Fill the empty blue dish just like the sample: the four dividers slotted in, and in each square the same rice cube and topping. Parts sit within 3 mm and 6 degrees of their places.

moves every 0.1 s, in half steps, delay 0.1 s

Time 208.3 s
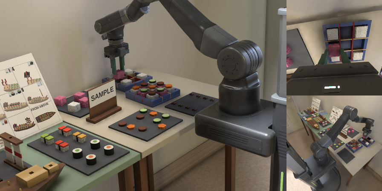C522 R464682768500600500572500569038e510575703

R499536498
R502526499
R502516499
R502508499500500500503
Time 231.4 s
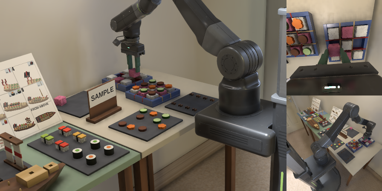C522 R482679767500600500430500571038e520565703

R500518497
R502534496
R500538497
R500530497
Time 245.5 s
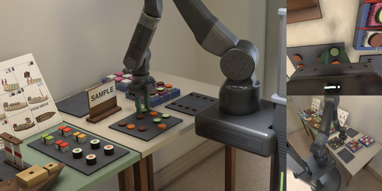C522 R492694688500600500567500574034e511549664

hold
R502498499500500500497
hold
R503500500
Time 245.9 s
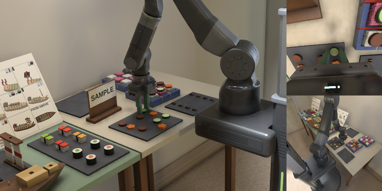C522 R492694688500600500567500574030e511549663

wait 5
R503500500
hold
hold
R503476500
R501454507
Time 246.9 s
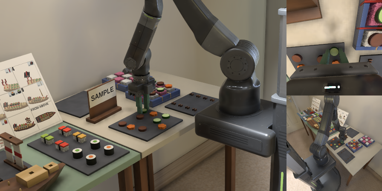C522 R492693688500600500567500574030e513547663

R490452535
R474460566
R463466590
R458468603
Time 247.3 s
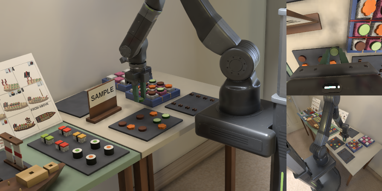C522 R487683701500600500567500574030e519544668

R456474607
R456480607
R456484607
R456488607
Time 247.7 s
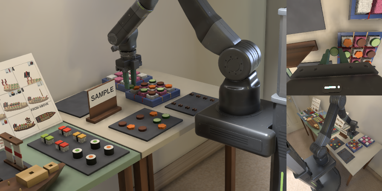C522 R477679725500600499567500574030e517550679

R456490607
R456494610
R456496610
R455500608
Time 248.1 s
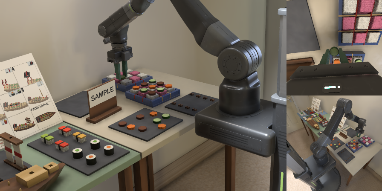C522 R467677750500600499567500574030e513562692

R456504607
R458508603
R464510588
R473510567
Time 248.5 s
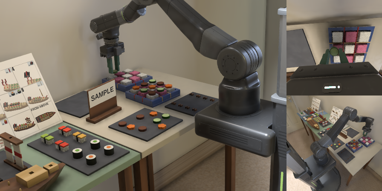C522 R457679772500600499567500574030e507581704

R485506536
hold
hold
hold
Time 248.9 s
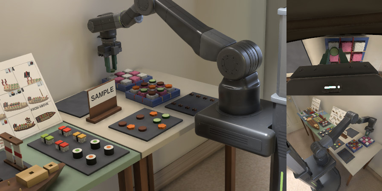C522 R456680777500600500567500574030e506587707

hold
hold
R499498498
hold
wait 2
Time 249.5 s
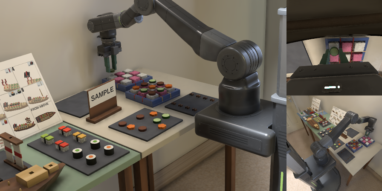C522 R455680777500600500567500574030e506587707

R500514497
R500530497
R502528499
R502516499500500500508
R502506499
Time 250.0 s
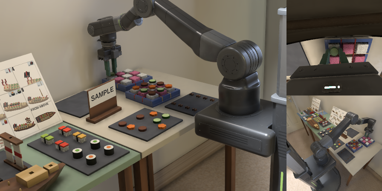C522 R455685777500600500567500574030e505590708

hold
hold
hold
hold
hold
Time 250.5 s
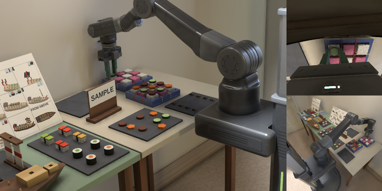C522 R455686777500600500567500574032e505590708

hold
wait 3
R502478499
R505458491
R521460456
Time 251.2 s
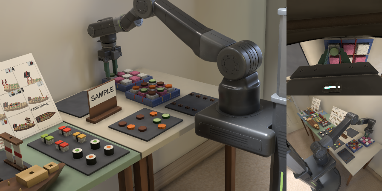C522 R455683777500600500567500574038e506587707

R540476420
R551482395500502500500
R556488383
R559492380500502500500
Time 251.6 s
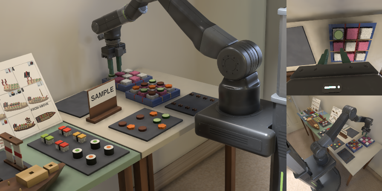C522 R464678758499600500568500573038e512565695

R559496380
R559500380499502498500
R559502380
R559504380499502498500
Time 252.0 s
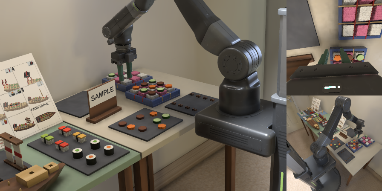C522 R477678732500600501569500572038e518550681

R559506380
R559510380500502500500
R559514380
R559518380497502500500
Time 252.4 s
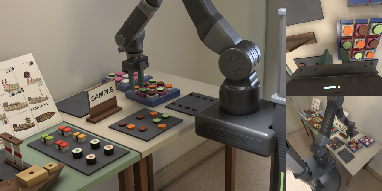C522 R489680705500600501570500571038e523541667

R556520386497504500500
R548520405
R538520427
R521512459
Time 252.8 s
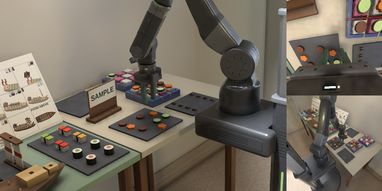C522 R501684682500600500571500570038e522539657

hold
hold
hold
hold
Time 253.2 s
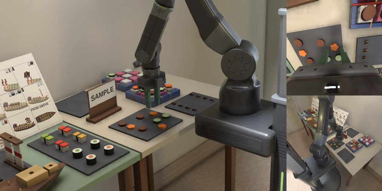C522 R502685679500600500571500570038e522539656

hold
R502524499500504500500
R503544497500506500500
R502542499500504500500
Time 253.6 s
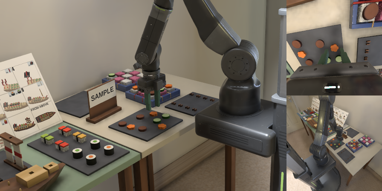C522 R502690679500600500573500568038e517543658

R503526500
R503512500
hold
hold
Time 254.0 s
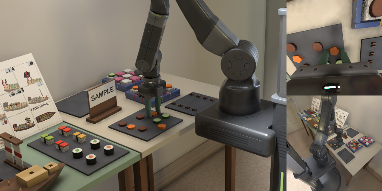C522 R502694679500600500573500568038e513546659

R502500499500500500497
R502500499500500500496
hold
R501500502500500500497
hold
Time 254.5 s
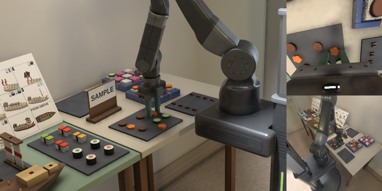C522 R502694679500600500573500568031e513546659

R502500499500500500497
R502498499
hold
R503498500500500500497
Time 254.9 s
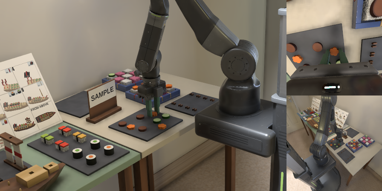C522 R502694679500600500573500568028e513546659

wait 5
R503500500
hold
hold
hold
R503476500
R499454506
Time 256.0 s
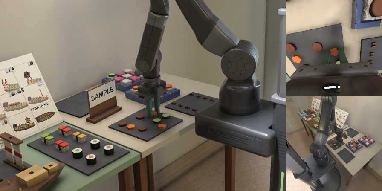C522 R502694679500600500573500568028e515545659

R490448535
R477456569
R466464593
R461468606
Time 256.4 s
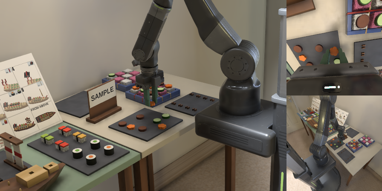C522 R499684690500600500573500568028e523540664

R460474611501498502500
R459480613
R459484613
R459488613
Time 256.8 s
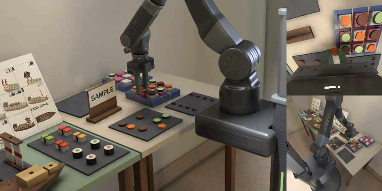C522 R489678714499600500573501568028e523544676

R460494611502498499500
R460498611
R459502613
R460508609
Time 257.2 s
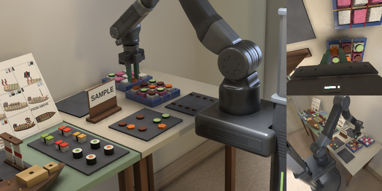C522 R480678740500600500572500569028e518555689

R468512592
R475512570501498502500
R487506537
hold
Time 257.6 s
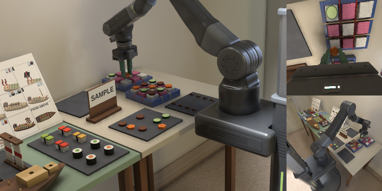C522 R473680758500600499572500570028e515565698

hold
hold
hold
hold
hold
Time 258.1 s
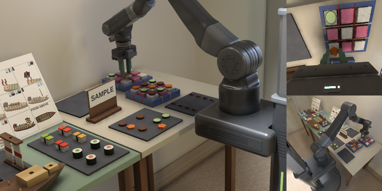C522 R473680759500600500572500570028e515565698

R500498497
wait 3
R500516500500502500500
R500532500
R502530499
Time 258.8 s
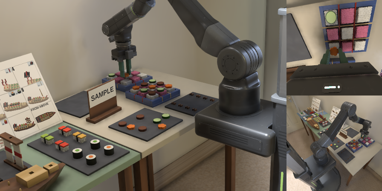C522 R473683759500600500572500569028e514567699

R502516499500500500510
hold
hold
hold
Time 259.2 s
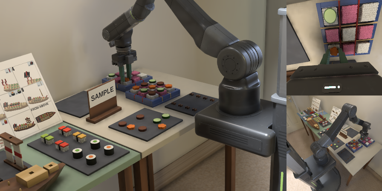C522 R473686759500600500572500569030e513569699

hold
hold
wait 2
R500478497
R502458490
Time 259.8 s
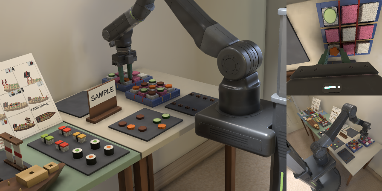C522 R473685759500600500572500569038e514568699

R509460458
R517476421500498500500
R521486394500496500500
R523492384
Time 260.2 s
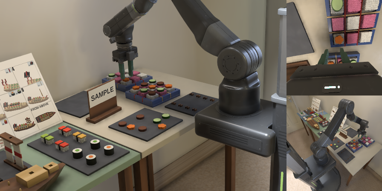C522 R476679743500600500571500570038e517557689

R525498380500498500500
R525502380500496500500
R524504379
R524506379
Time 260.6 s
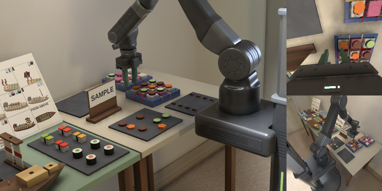C522 R481679717500600501570500572038e519547675

R525510380498496501500
R526512382
R526514382499498498500
R523518384499496498500
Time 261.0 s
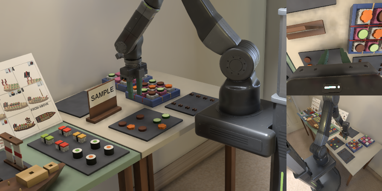C522 R486682690500600500568500573038e519542661

R520518402
R517516426
R509510461
hold
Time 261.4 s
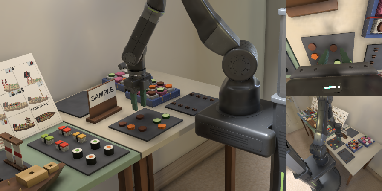C522 R489685674500600500567500574038e517541651

hold
hold
R502498499
hold
R502512499
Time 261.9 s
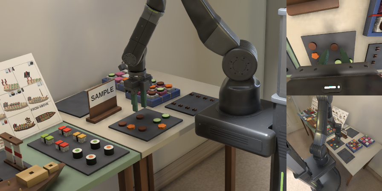C522 R489685674500600500567500574038e517541652

R502534499
R502542499
R502534499
R503520500
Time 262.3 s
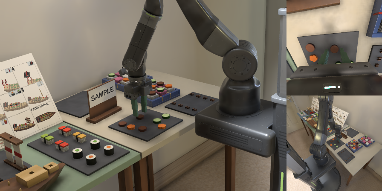C522 R489692674500600500567500574038e510547653

hold
hold
R503498500500500500497
R502500499500500500496
hold
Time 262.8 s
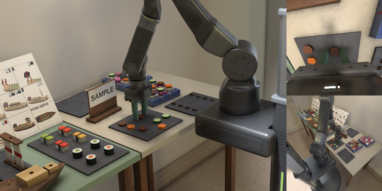C522 R489694674500600500567500574037e509548653

R501500502500500500497
R501500502
R503500500500500500497
hold
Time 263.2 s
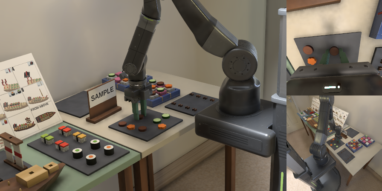C522 R489694674500600500567500574031e509548653

hold
R502500499500500500497
hold
hold
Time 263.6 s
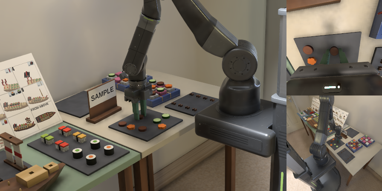C522 R489694674500600500567500574028e509548653

R503476500
R501454507500500503497
R492454538500500503496
R482464572500500500508
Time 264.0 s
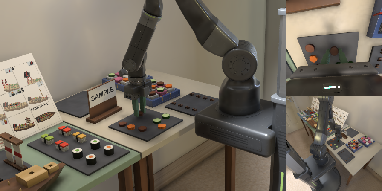C522 R489688675499600500567501574027e515543654

R476472599500500497508
R472474610
R471478612
R471480612501500502500
